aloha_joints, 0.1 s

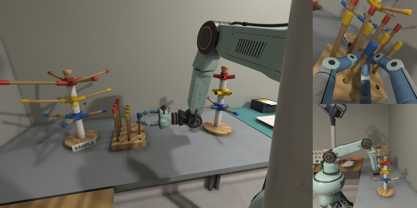R joints -7 61 101 108 84 -80, 485 307 109, 20 98 -4, 98 -20 0, 11, tips 0 -16 148, 9 7 147, -10 8 147. Torso joints 285. Base. Camera -135 335 401, 93 -16 -33, -18 -98 -2
[-0.125, 1.072, 1.764, 1.883, 1.460, -1.402, 0.08, 0.000, -0.016, 0.148, 0.009, 0.007, 0.147, -0.010, 0.008, 0.147, 0.285, 0.000, 0.000, 0.000]

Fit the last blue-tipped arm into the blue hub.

[-0.123, 0.998, 1.827, 1.898, 1.462, -1.382, 0.00, 0.000, -0.010, 0.146, 0.009, 0.003, 0.146, -0.010, 0.007, 0.147, 0.285, 0.000, 0.000, 0.000]
